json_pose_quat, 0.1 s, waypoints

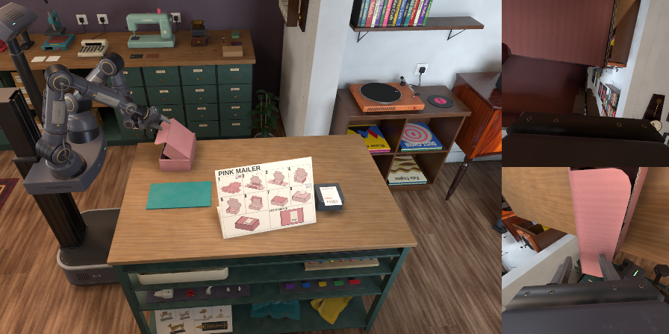R 519 28 199, 60 32 -73, -78 4 -62, 51. L 547 111 128, 98 -5 -19, 4 100 -5, 2. Base. Camera 806 -1535 1249, 8 75 -66, 100 -10 1
{"right": {"position": [0.519, 0.028, 0.199], "rotation": [0.345, -0.683, 0.632, -0.121], "gripper": 0.051}, "left": {"position": [0.547, 0.111, 0.128], "rotation": [0.636, 0.000, 0.771, -0.030], "gripper": 0.002}, "base": [0.000, 0.000, 0.000]}

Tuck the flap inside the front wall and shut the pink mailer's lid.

{"right": {"position": [0.516, 0.027, 0.206], "rotation": [0.340, -0.684, 0.634, -0.120], "gripper": 0.052}, "left": {"position": [0.519, 0.112, 0.113], "rotation": [0.628, -0.001, 0.778, -0.030], "gripper": 0.012}}
